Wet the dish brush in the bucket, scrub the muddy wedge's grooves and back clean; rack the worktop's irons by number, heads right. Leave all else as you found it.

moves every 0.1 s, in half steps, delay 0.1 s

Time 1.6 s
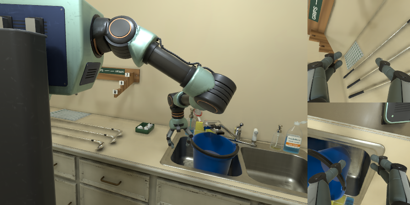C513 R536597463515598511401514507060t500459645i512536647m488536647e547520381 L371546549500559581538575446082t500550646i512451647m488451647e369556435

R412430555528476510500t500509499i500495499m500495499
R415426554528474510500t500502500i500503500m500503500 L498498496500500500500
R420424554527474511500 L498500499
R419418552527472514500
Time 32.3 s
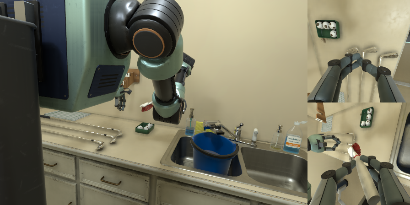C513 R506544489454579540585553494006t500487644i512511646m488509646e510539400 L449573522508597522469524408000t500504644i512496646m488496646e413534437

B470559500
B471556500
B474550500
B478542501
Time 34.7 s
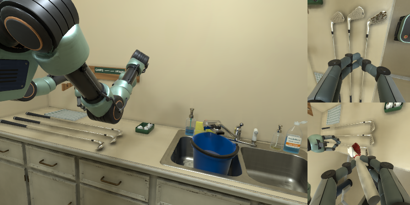C513 R457545482454579540585552494006t500487644i512511646m488509646e463540393 L400574515508597522469524408000t500504645i512496646m488496646e365535430

R500550500e502544501 L498550499e500542503
R498554499e501546498 L498554499e499544502
R498548496e500544500 L497548497e500542503
R498540496e500542503 L498542496e500540503
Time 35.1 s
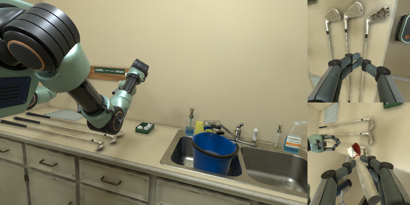C513 R457556482454579540585552494006t500487644i512511646m488509646e463549393 L400584515508597522469524408000t500504645i512496647m488496646e365544430

R498538496i500478489m500483492e502540504 L498540496e500540503
R500542497e500542503 L500542497e502540504
R500542497e502542504 L500542497e501540506
R500542497e502542504 L500542497e501540506
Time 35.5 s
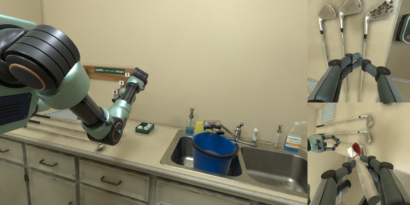C513 R457565482454579540585552494006t500487644i512511646m488509646e463559393 L400594515508597522469524408000t500504645i512496647m488496646e365554430

R498542499e500542503 L500542497e500540503
R498542499e500542503 L500542497e499540504
R498540496e500540503 L497540497e499540504
R498534496e502538504 L497534497e501538506
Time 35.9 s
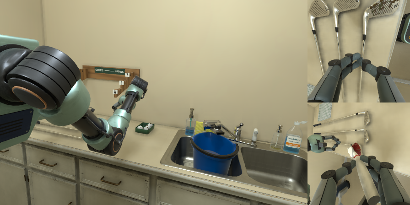C513 R457574482454579540585552494006t500487644i512511646m488509646e463568393 L400603515508597522469524408000t500504645i512496647m488496646e365563430

R500522497e502530507 L498522499e501530506
L500508497
hold
hold
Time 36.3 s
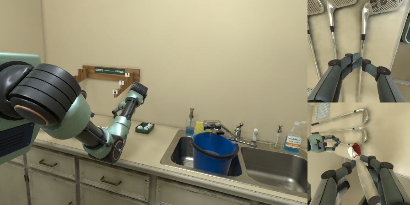C513 R457580482454579540585552494006t500487644i512511646m488509646e463574394 L400608515508597522469524408000t500504645i512496647m488496646e366570430

hold
hold
R498500499
hold
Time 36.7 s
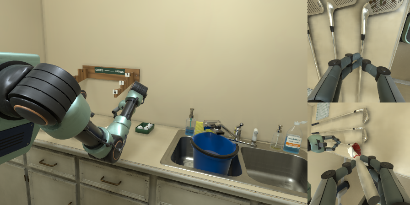C513 R457579482454579540585552494006t500487644i512511646m488509646e463574394 L400608515508597522469524408000t500504645i512496647m488496646e366570430

hold
hold
hold
hold
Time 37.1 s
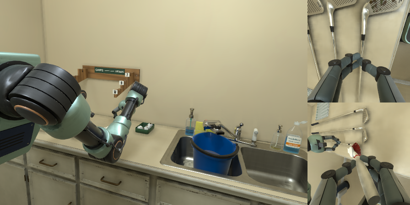C513 R457580482454579540585552494006t500487644i512511646m488509646e463574394 L400608515508597522469524408000t500504645i512496647m488496646e366570430

hold
hold
hold
hold
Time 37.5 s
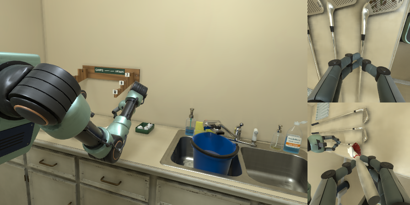C513 R457580482454579540585552494006t500487644i512511646m488509646e463574394 L400608515508597522469524408000t500504645i512496647m488496646e366570430

hold
hold
hold
hold
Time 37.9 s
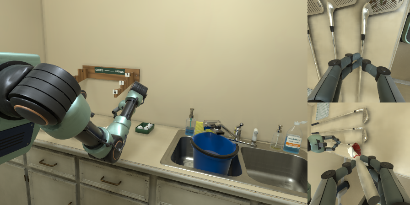C513 R457580482454579540585552494006t500487644i512511646m488509646e463574394 L400608515508597522469524408000t500504645i512496647m488496646e366570430

hold
hold
hold
hold
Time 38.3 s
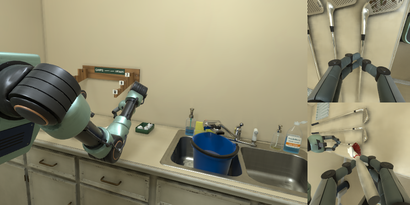C513 R457580482454579540585552494006t500487644i512511646m488509646e463574394 L400608515508597522469524408000t500504645i512496647m488496646e366570430

hold
hold
hold
hold
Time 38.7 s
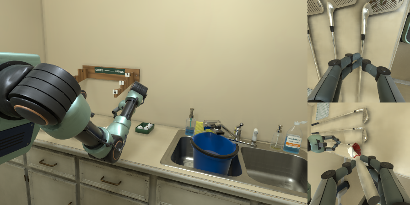C513 R457580482454579540585552494006t500487644i512511646m488509646e463574394 L400608515508597522469524408000t500504645i512496647m488496646e366570430

hold
hold
hold
hold
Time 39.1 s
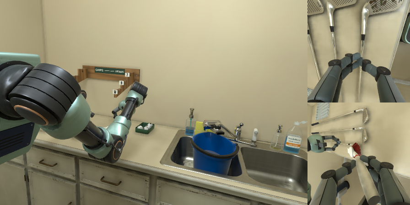C513 R457580482454579540585552494006t500487644i512511646m488509646e463574394 L400608515508597522469524408000t500504645i512496647m488496646e366570430

hold
hold
hold
hold
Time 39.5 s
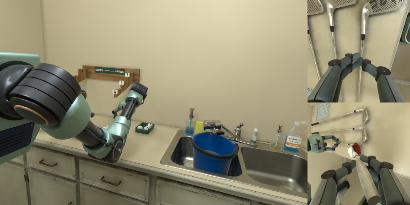C513 R457580482454579540585552494006t500487644i512511646m488509646e463574394 L400608515508597522469524408000t500504645i512496647m488496646e366570430

hold
hold
hold
hold
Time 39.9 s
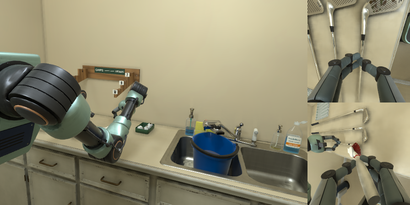C513 R457580482454579540585552494006t500487644i512511646m488509646e463574394 L400608515508597522469524408000t500504645i512496647m488496646e366570430

hold
hold
hold
hold
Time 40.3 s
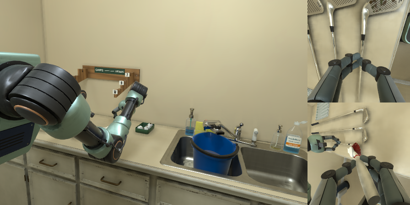C513 R457580482454579540585552494006t500487644i512511646m488509646e463574394 L400608515508597522469524408000t500504645i512496647m488496646e366570430

hold
hold
hold
hold
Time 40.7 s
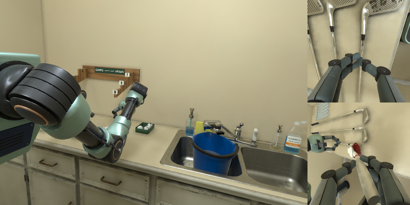C513 R457580482454579540585552494006t500487644i512511646m488509646e463574394 L400608515508597522469524408000t500504645i512496647m488496646e366570430

hold
hold
hold
hold
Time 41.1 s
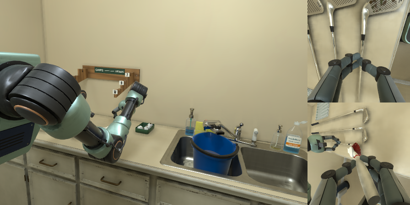C513 R457580482454579540585552494006t500487644i512511646m488509646e463574394 L400608515508597522469524408000t500504645i512496647m488496646e366570430

hold
hold
hold
hold
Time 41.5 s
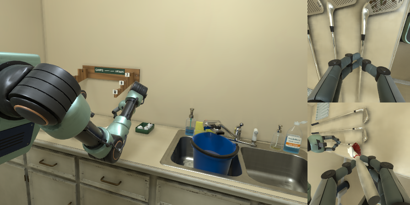C513 R457580482454579540585552494006t500487644i512511646m488509646e463574394 L400608515508597522469524408000t500504645i512496647m488496646e366570430

hold
hold
hold
hold
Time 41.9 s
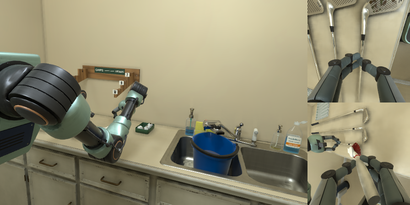C513 R457580482454579540585552494006t500487644i512511646m488509646e463574394 L400608515508597522469524408000t500504645i512496647m488496646e366570430

hold
hold
hold
hold
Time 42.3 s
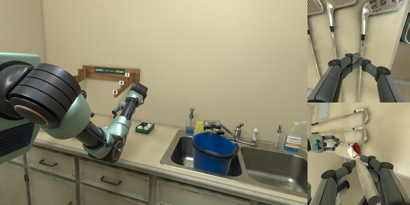C513 R457580482454579540585552494006t500487644i512511646m488509646e463574394 L400608515508597522469524408000t500504645i512496647m488496646e366570430

hold
hold
hold
hold
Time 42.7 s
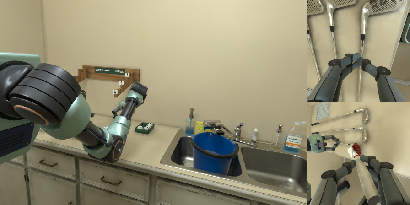C513 R457580482454579540585552494006t500487644i512511646m488509646e463574394 L400608515508597522469524408000t500504645i512496647m488496646e366570430

hold
hold
hold
hold
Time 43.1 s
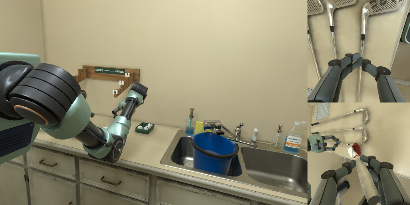C513 R457580482454579540585552494006t500487644i512511646m488509646e463574394 L400608515508597522469524408000t500504645i512496647m488496646e366570430

hold
hold
hold
hold
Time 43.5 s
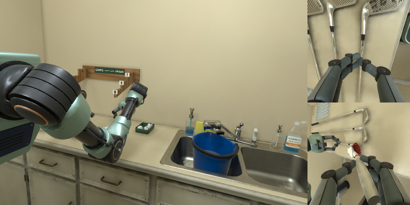C513 R457580482454579540585552494006t500487644i512511646m488509646e463574394 L400608515508597522469524408000t500504645i512496647m488496646e366570430

hold
hold
hold
hold
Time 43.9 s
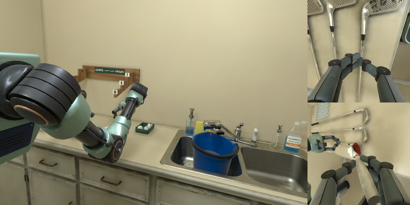C513 R457580482454579540585552494006t500487644i512511646m488509646e463574394 L400608515508597522469524408000t500504645i512496647m488496646e366570430

hold
hold
hold
hold
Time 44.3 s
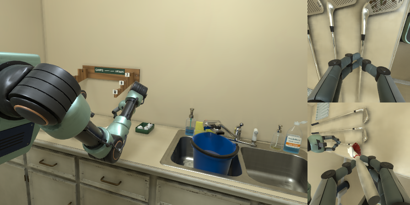C513 R457580482454579540585552494006t500487644i512511646m488509646e463574394 L400608515508597522469524408000t500504645i512496647m488496646e366570430

hold
hold
hold
hold
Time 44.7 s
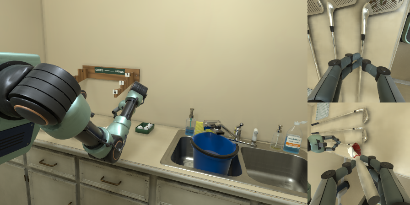C513 R457580482454579540585552494006t500487644i512511646m488509646e463574394 L400608515508597522469524408000t500504645i512496647m488496646e366570430

hold
hold
hold
hold
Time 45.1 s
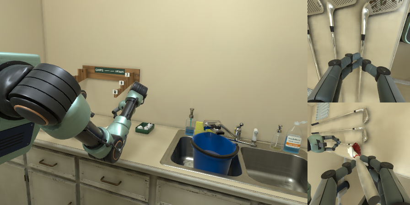C513 R457580482454579540585552494006t500487644i512511646m488509646e463574394 L400608515508597522469524408000t500504645i512496647m488496646e366570430

hold
R487506503496500502500 L503510497496500502500
R472516509489500504500 L505524497492500504500
R452530518482500506500 L508538499489500504500
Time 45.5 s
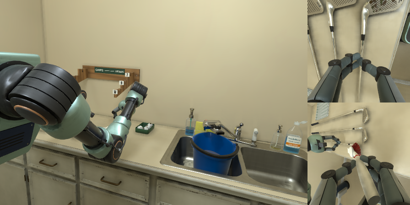C513 R457580482454579539585553494006t500487644i512511646m488509646e463574394 L400609515507597522469523408000t500504645i512496647m488496646e366569430

R443538523478500508500 L507544501489500504500
R450546521479500506500 L504542498490500502500
R467548515483500505500 L501532496
R492544504490500502500 L499520494
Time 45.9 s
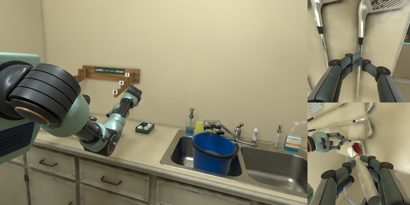C513 R447588487450582528582555486006t500487644i512511646m488509646e457570399 L402618515505599514469514406000t500504645i512496647m488496646e367564434

R511536496 L499516494t500496498i500504498m500504498
R518530497
R516520500
R507510501
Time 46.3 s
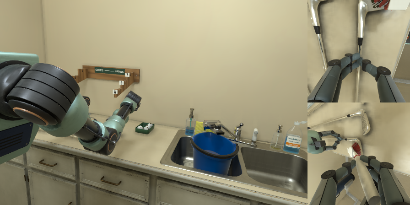C513 R447596487449582524582555484006t500487644i512511646m488509646e458570399 L402619515505599514469515406000t500504644i512495646m488495646e367564434

Rt500522489i500477488
hold
hold
R504498485
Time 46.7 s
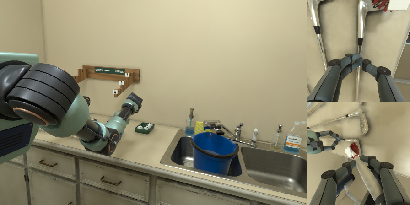C513 R448597487448582524581556484006t500487644i512511646m488509646e458570398 L402619515505599514469515406000t500504644i512495646m488495646e367564434

R507490459
R511490468
R510496513
R500508557
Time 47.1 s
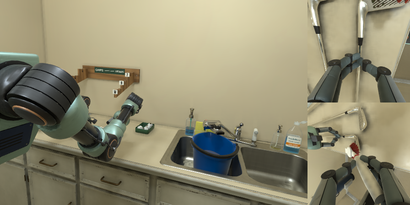C513 R449596482449582525581556484006t500487644i512511646m488510646e458574395 L402619515505599514469515406000t500504644i512495646m488495646e367564434

R487518570
R481520536
R487508481
R500496443501502498500
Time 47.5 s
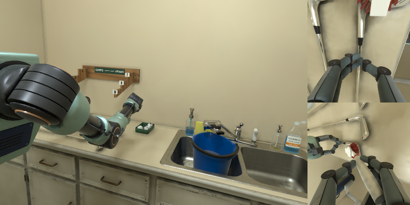C513 R448599492448582524581556484006t500487644i512511646m488510646e459565402 L402619515505599514469515406000t500504644i512496646m488496646e367564434

R514484432
R519482464
R516492515
R503506557
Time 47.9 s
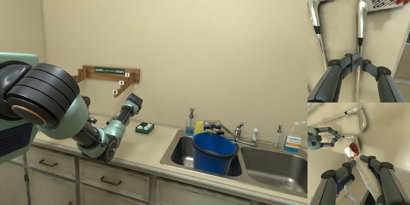C513 R449597482449582525581556484006t500487644i512511646m488510646e458574395 L402619515505599514469515406000t500504644i512495646m488495646e367563434

R489518568
R481520536
R487512481
R500498443
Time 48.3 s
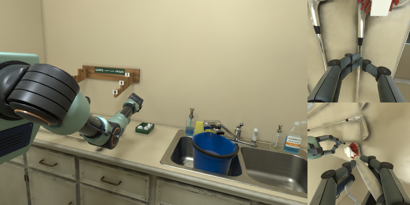C513 R448599492448582524581556484006t500487644i512511646m488509646e459565402 L402619515505599514469515406000t500504644i512496646m488495646e367564434

R514484429
R520482462
R516492515
R503506557
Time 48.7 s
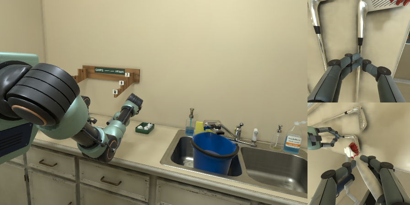C513 R449597482449582526581556484006t500487644i512511646m488509646e458574394 L402619515505599514469515406000t500504644i512495646m488495646e367564434

R487520567
R482520535
R488510480
R501496442
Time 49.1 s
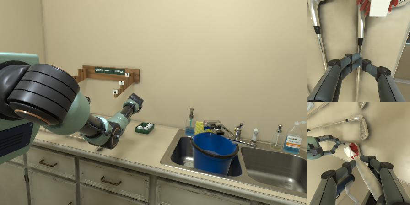C513 R448599492448582525581556484006t500487644i512511646m488509646e459565402 L402619515505599514469515406000t500504644i512496646m488495646e367564434

R513486430
R520484460
R514494514
R503506554
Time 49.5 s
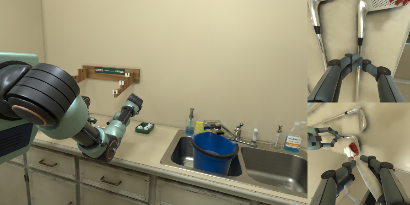C513 R449597482448582526581556484006t500487644i512511646m488509646e459574395 L402619515505599514469515406000t500504644i512495646m488495646e367564434

R489520568
R482520535
R485510480
R494502454
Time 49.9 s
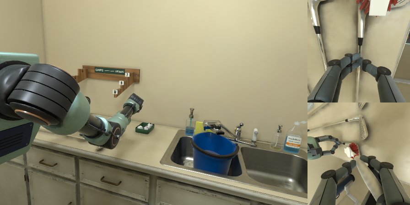C513 R448599492448582525581556484006t500487644i512511646m488509646e460565402 L402619515505599514469515406000t500504644i512496646m488495646e367564434

R498502468
R502502488
hold
hold
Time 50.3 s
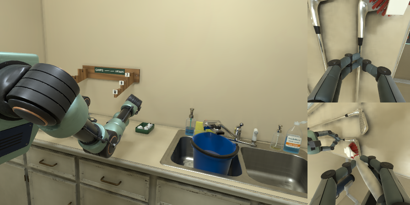C513 R447599487448582525581556484006t500487644i512511646m488509646e458571397 L402619515505599514469515406000t500504644i512495646m488495646e367563434

R496490499497500497500 L499510494t500498499i500502499m500502499
R490472502 L499506494t500505501i500495500m500495500
R482444509497500497500 L499502494t500514501i500487500m500487500
R480418512 L499498494t500517502i500485501m500484501
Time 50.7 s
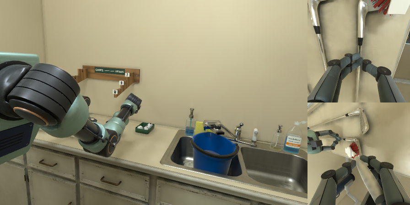C513 R447597487449582524581556483006t500487644i512511646m488509646e457570398 L402619515505599514469515406000t500504644i512495646m488495646e367564434

R483398517498500499500 Lt500517501i500487501
R491390521 L498496496t500508500
R500384526 L498506496t500502500i500497500
R506384528 L500516497
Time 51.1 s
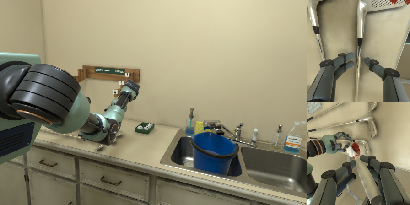C513 R444579491449583523582555482006t500487644i512511646m488509646e456561405 L402619515505599513469514406025t500522645i512480647m488480647e367564434

R509392528 L500516500
R507406523 L500512503
R504428514
R501450508
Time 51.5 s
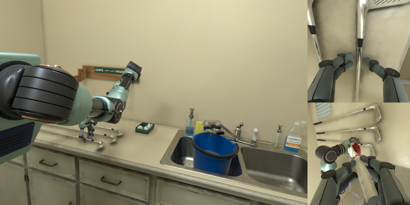C513 R445558497449583523582555482006t500486645i512510646m488509646e460543413 L402623516505599513469514406025t500521646i512480647m488479647e367563434

R500476503
hold
Lt500501500
hold
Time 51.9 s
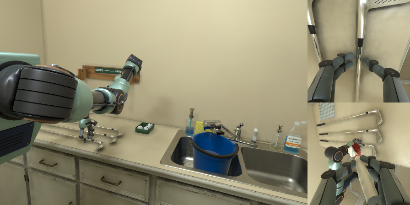C513 R445551498449583523582555482006t500486645i512510646m488509646e461537414 L402623516505599513469514406024t500521645i512480647m488479647e367563435

Lt500496500i500504500m500505500
R505502494503508500500 L500504497i500505500m500506500
R511508493504518501500 L500506497500502500500i500505500
R516522490506532505500 Lt500496501i500505500m500506500
